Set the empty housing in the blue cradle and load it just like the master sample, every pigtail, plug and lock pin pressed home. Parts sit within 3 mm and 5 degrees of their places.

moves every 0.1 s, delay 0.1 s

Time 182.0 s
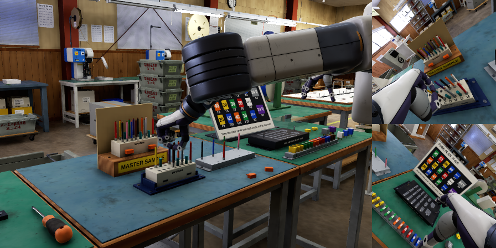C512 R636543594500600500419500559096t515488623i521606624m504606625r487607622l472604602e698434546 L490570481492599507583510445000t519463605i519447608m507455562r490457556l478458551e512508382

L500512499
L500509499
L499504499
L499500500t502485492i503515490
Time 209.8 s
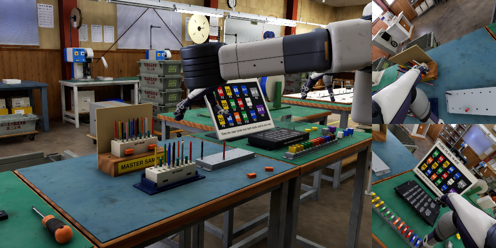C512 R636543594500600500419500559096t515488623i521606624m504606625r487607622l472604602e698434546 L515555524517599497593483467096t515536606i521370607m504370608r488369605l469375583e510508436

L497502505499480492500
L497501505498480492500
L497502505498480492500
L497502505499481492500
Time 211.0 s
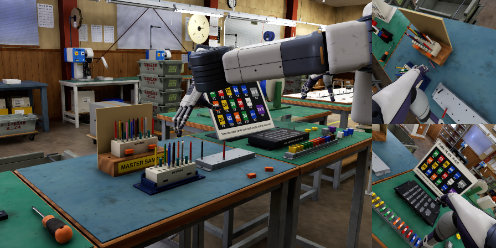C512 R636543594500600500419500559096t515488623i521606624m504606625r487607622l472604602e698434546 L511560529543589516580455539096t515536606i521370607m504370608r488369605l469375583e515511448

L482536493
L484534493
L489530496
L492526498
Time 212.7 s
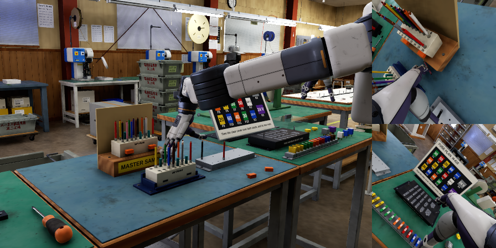C512 R636543594500600500419500559096t515488623i521606624m504606625r487607622l472604602e698434546 L502584524542589516580455540096t515536606i521370607m504370608r488369605l469375583e516520444

L500504500
L500503500
hold
hold
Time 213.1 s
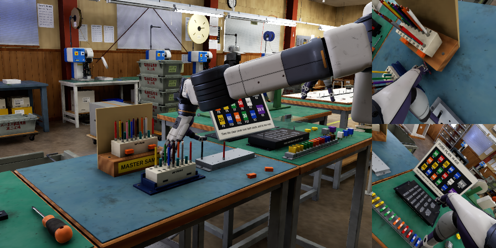C512 R636543594500600500419500559096t515488623i521606624m504606625r487607622l472604602e698434546 L502585524542589516580455539096t515536606i521370607m504370608r488369605l469375583e517521445

Li499500500
hold
hold
hold
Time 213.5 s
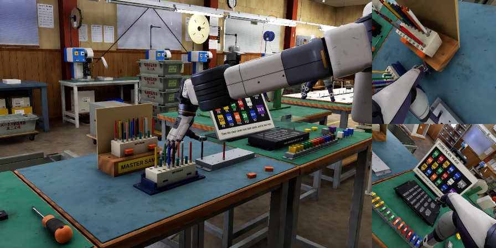C512 R636543594500600500419500559096t515488623i521606624m504606625r487607622l472604602e698434546 L501585524542589516580455539096t515536606i521370607m504370608r488369605l469375583e517521445

hold
hold
hold
L502501501i501500500
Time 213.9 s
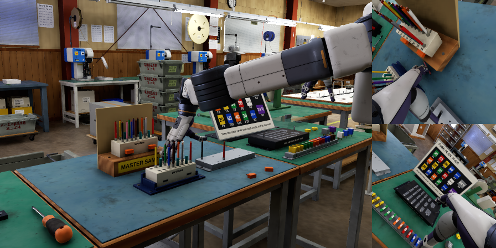C512 R636543594500600500419500559096t515488623i521606624m504606625r487607622l472604602e698434546 L502585524542589516580455540096t515536606i520370607m504370608r488369605l469375583e517521445

L504501502
L506501503
L508501504500500499500
L511501505i500502501
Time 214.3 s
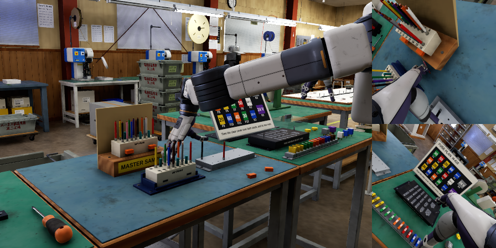C512 R636543594500600500419500559096t515488623i521606624m504606625r487607622l472604602e698434546 L503585525542589516580455540096t515536606i521369606m504370608r488369605l469375583e517521445

L512501506
L512501506
L512500506i500502501
L513500506i500500501
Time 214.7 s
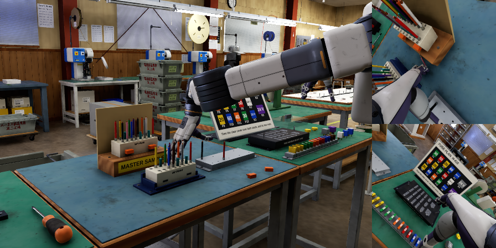C512 R636543594500600500419500559096t515488623i521606624m504606625r487607622l472604602e698434546 L508585527542589516580455540096t515536606i521371607m504370608r488369605l469375583e518521447

L513500506i500499500
L513500505
L512500505
L511500505
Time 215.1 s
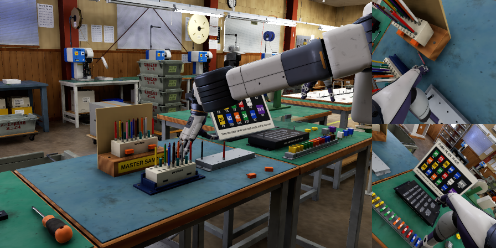C512 R636543594500600500419500559096t515488623i521606624m504606625r487607622l472604602e698434546 L513585529542589516580455540096t515536606i521370607m504370608r488369605l469375583e519522449

L510500505
L509500504
L508500504
L506500503
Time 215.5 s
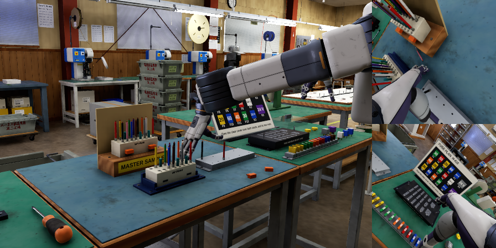C512 R636543594500600500419500559096t515488623i521606624m504606625r487607622l472604602e698434546 L517585531543589516580455540096t515536606i521370607m504370608r488369605l469375583e520522451

L504500502
hold
L501500500
hold
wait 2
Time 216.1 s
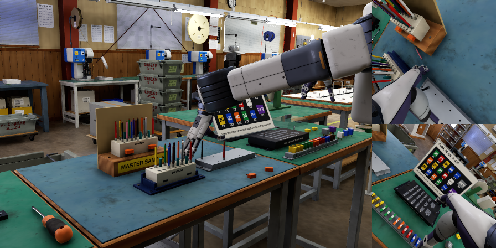C512 R636543594500600500419500559096t515488623i521606624m504606625r487607622l472604602e698434546 L518585532543589516580455540096t515536606i521370607m504370608r488369605l469375583e520522451

L494496498497501502500
L487493495493501504500
L480496493489501506500
L477504491486501507500
L476508490485502508500
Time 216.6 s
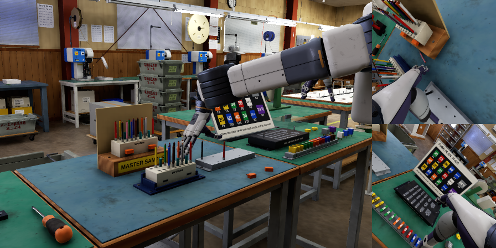C512 R636543594500600500419500559096t515488623i521606624m504606625r487607622l472604602e698434546 L514584530539592509582461542096t515536606i521370607m504370608r488369605l469375583e521520454

L478508492486502508500
L484506494489501506500
L490505496493500504500
L493506496496500503500
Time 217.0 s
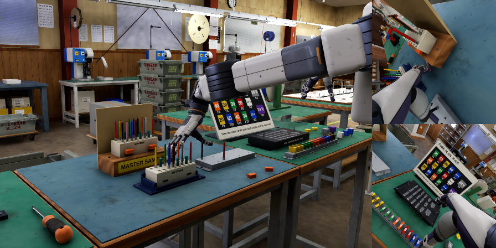C512 R636543594500600500419500559096t515488623i521606624m504606625r487607622l472604602e698434546 L504587526530595489586478546096t515536606i521370607m504370608r488369605l469375583e526518462

L494508497
L497508498
L499506500
L500504501
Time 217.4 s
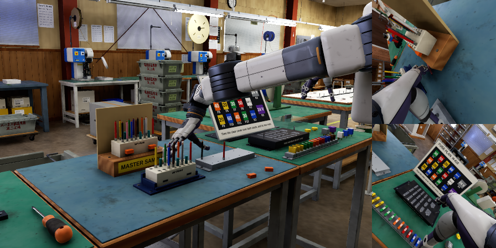C512 R636543594500600500419500559096t515488623i521606624m504606625r487607622l472604602e698434546 L502590524528595487586481547096t515536606i521370607m504370608r488369605l469375583e527519463

hold
L501501501
L503501501
L505501502
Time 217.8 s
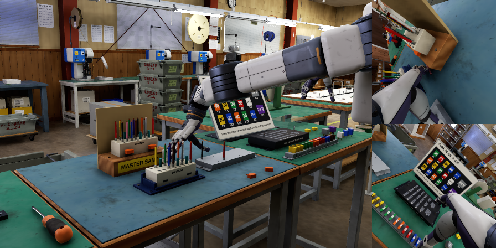C512 R636543594500600500419500559096t515488623i521606624m504606625r487607622l472604602e698434546 L503591525527595487586481547096t515536606i521369607m504370608r488369605l469375583e528519464

L506500502i500501500
L505500502i500502501
hold
hold
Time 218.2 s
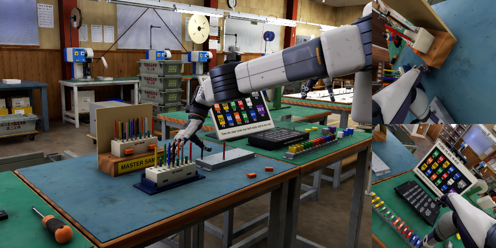C512 R636543594500600500419500559096t515488623i521606624m504606625r487607622l472604602e698434546 L504591525527595487586482547096t515536606i521370607m504370608r488369605l469375583e528519464

hold
hold
hold
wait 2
L501502500500500500500
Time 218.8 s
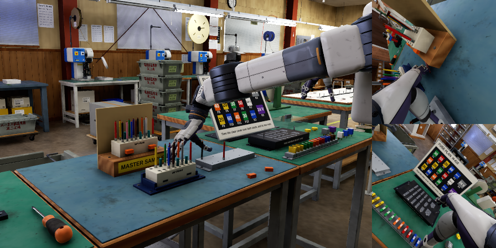C512 R636543594500600500419500559096t515488623i521606624m504606625r487607622l472604602e698434546 L505591525527595487586482547096t515536606i521370607m504370608r488369605l469375583e528519464

L502503501499500501500
L503503501
L503502502499500501500
L503502502500500501500i501502502
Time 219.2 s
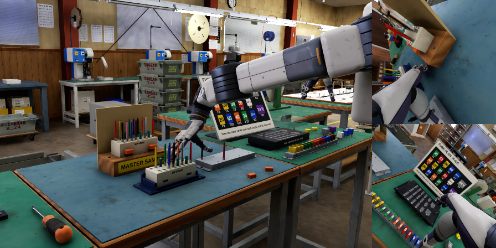C512 R636543594500600500419500559096t515488623i521606624m504606625r487607622l472604602e698434546 L505591526526596486587483547096t515536606i521369606m504370608r488369605l469375583e529520465

L503502502500500501500
Li501503502
L502501500
hold
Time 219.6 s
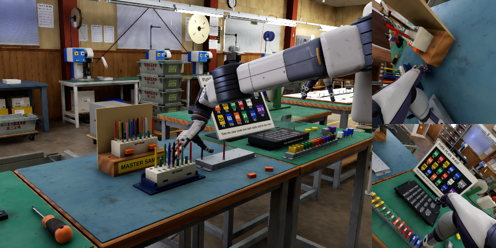C512 R636543594500600500419500559096t515488623i521606624m504606625r487607622l472604602e698434546 L506592526524596486587485547096t515536606i521370607m504370608r488369605l469375583e530520465

hold
Li500503502
hold
hold
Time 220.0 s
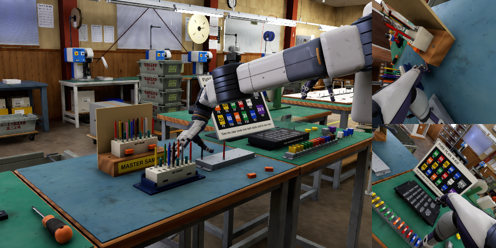C512 R636543594500600500419500559096t515488623i521606624m504606625r487607622l472604602e698434546 L506592526524596486587485547096t515536606i521370606m504370608r488369605l469375583e530520465

L501491500501500497500
L501482501503500494500
L501474501505500491500
L502474501506500489500i500498499
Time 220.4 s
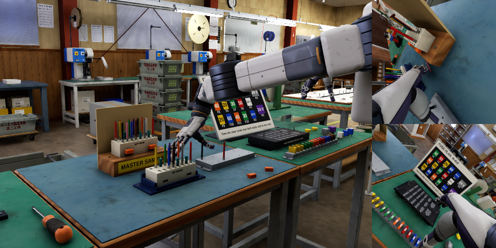C512 R636543594500600500419500559096t515488623i521606624m504606625r487607622l472604602e698434546 L507587527529595488586480547096t515536606i521372608m504370608r488369605l469375583e528518464

L503477502505500490500
L502483502504500492500
L502491501
hold
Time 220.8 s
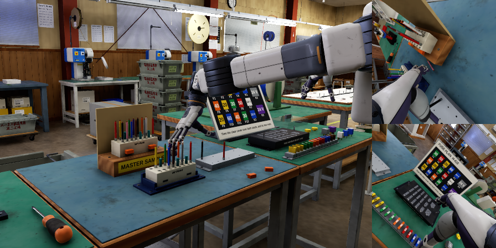C512 R636543594500600500419500559096t515488623i521606624m504606625r487607622l472604602e698434546 L508579527540591494583466545096t515536606i521371607m504370608r488369605l469375583e523515460

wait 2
Lt505498502i500499499
Lt533477510i501495497m500495500r500499500
Lt559444505i503493496m500488500r498497499l498500500
Lt562412487i504491494m500483498r497490496l495501501
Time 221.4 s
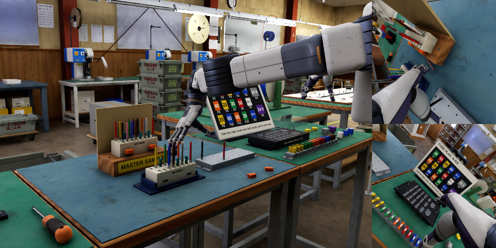C512 R636543594500600500419500559096t515488623i521606624m504606625r487607622l472604602e698434546 L508579527540591494583466545096t524532610i522369606m504369608r488369604l469375583e523515460

Lt529398465i504491492m500482493r496491496l493502502
Lt488412459m500490495r497491495l493501500
Lt471446474r498496497l495501500
Lt476475488r499498498l497500500
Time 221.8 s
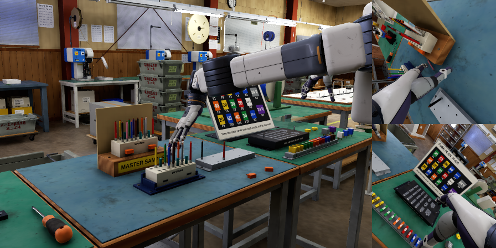C512 R636543594500600500419500559096t515488623i521606624m504606625r487607622l472604602e698434546 L508579527540591494583466545044t575411579i526357597m504347602r483356599l462379588e523515460

Lt488492498
L501503499498501500500t494497500e503505502
L505508497495503500500l500499498
L508512496493504500500t498500501
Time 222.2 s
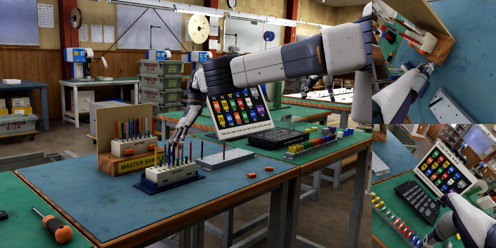C512 R636543594500600500419500559096t515488623i521606624m504606625r487607622l472604602e698434546 L509579527540591492583467545029t557396573i526357597m504347602r483355598l460379588e524516461

L507511496493504501500l500498497
L505508497495503501500
Ll500499499
hold
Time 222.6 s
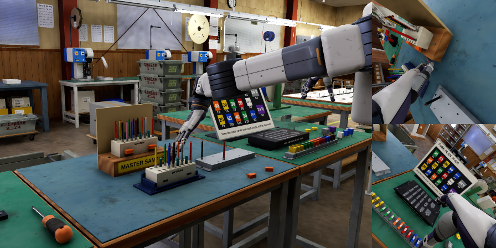C512 R636543594500600500419500559096t515488623i521606624m504606625r487607622l472604602e698434546 L511583525539591484585471543029t555396574i526357597m504347602r483355598l460377585e526517463

hold
hold
hold
L498507498498502500500
L496514496497503500500
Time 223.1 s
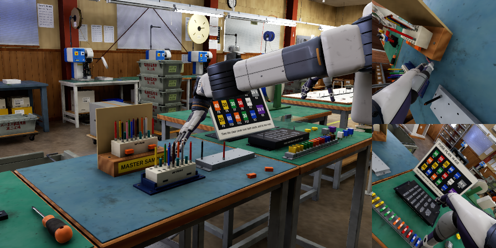C512 R636543594500600500419500559096t515488623i521606624m504606625r487607622l472604602e698434546 L511584525539590482586471543029t555396574i526357597m504347602r483355598l460377585e527517463

L497516496497503500500
L498512498
L499508499
L499505500
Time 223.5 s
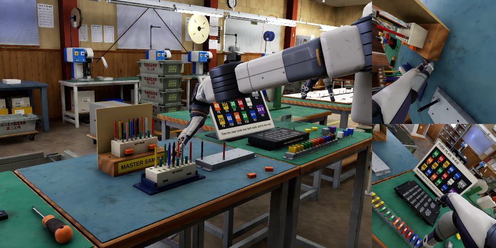C512 R636543594500600500419500559096t515488623i521606624m504606625r487607622l472604602e698434546 L510589524539590479587472541029t555396574i526357597m504347602r483355598l460377585e528519464

L500503500
L500503500i500501501
L501502501
L503502502i501501502
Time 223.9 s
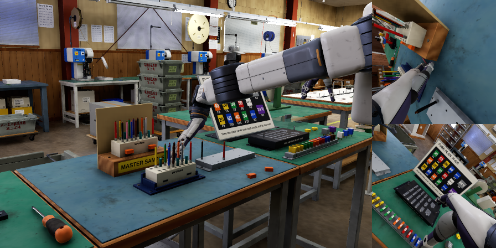C512 R636543594500600500419500559096t515488623i521606624m504606625r487607622l472604602e698434546 L510590524538590479587473541030t555396574i526357596m504347602r483355598l460377585e529520465

L505501502
L506501502500500499500i502501502
L505501502
hold
